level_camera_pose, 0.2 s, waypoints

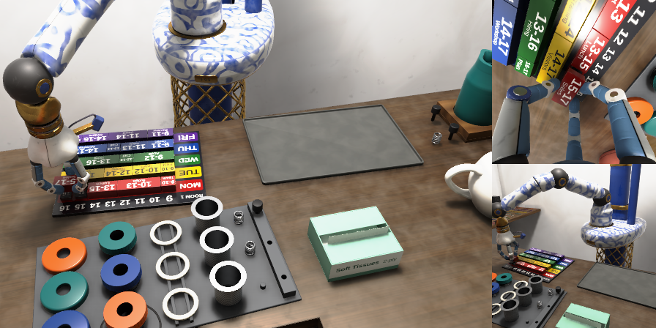R -348 651 671, -1 100 9, 14 9 -99, 30, tips 0 -32 147, 16 9 147, -15 9 146. Base. Camera 706, 1 66 75, 100 -1 0
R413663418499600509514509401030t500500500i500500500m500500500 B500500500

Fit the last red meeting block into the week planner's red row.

R413663418498600508514509401015t500505498i498497499m502497499
